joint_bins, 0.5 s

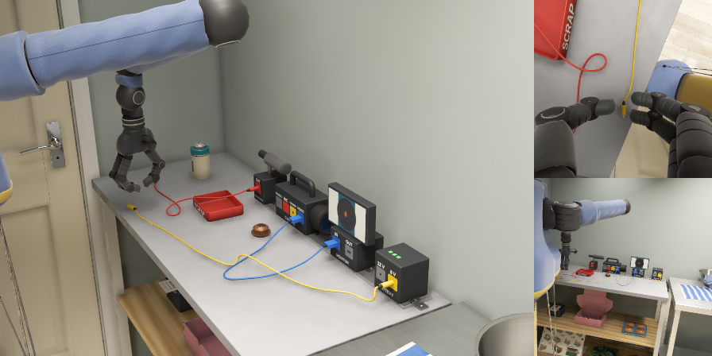R joints 104 32 -114 134 -71 -3 4, 523 -116 82, 0 -1 -100, -100 -7 0, 21, tips 0 -22 158, 15 21 160, -15 21 160. Torso joints 766. Camera -309 -1786 835, 56 74 -37, 79 -62 -3

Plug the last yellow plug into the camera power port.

116 113 126 121 132 117 126 35 128 128 128 128 128 128 128 128 128 127
